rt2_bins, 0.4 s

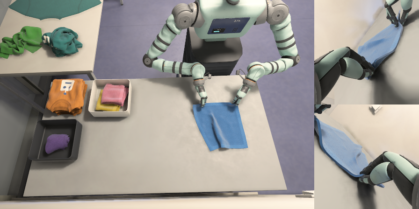R 460 -129 782, 47 5 -88, 88 9 47, 0, tips 11 31 105, 17 43 105, 4 44 105. L 460 52 795, 26 -16 -95, -81 51 -31, 0, tips 12 -35 104, 19 -39 104, 2 -46 106. Base. Camera 923 -379 1797, -42 -1 -91, 3 100 -3

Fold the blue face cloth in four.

0 123 128 128 128 128 128 224 128 122 128 129 138 128 127 132 129 128 128 128 128 128 128 255 128 128 128 128 128 128 128 128 128 128 128 128
